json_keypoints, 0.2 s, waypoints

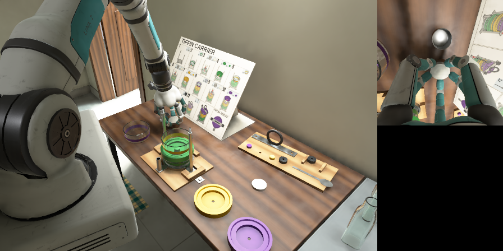R 460 459 800, 18 4 -98, 77 -63 12, 40, tips 0 -28 146, 27 -8 146, 17 23 146, -17 23 146, -27 -9 146. Base. Camera 132 -368 1384, 35 74 -57, 89 -45 -3
{"arm": {"points": [438.3, 454.2, 917.6, 436.7, 477.7, 796.2, 483.1, 439.9, 803.2], "thumb": [0.0, -28.0, 146.3], "index": [26.7, -8.2, 146.4], "middle": [16.5, 22.8, 146.4], "ring": [-16.5, 22.9, 146.3], "little": [-26.6, -8.7, 146.5]}, "base": [0.0, 0.0, 0.000]}

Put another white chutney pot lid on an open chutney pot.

{"arm": {"points": [440.3, 454.9, 917.0, 444.3, 473.8, 796.4, 479.6, 445.2, 801.7], "thumb": [0.0, -25.5, 145.2], "index": [21.4, -6.6, 144.9], "middle": [12.6, 18.8, 144.4], "ring": [-13.9, 19.3, 144.7], "little": [-22.2, -7.1, 144.9]}}
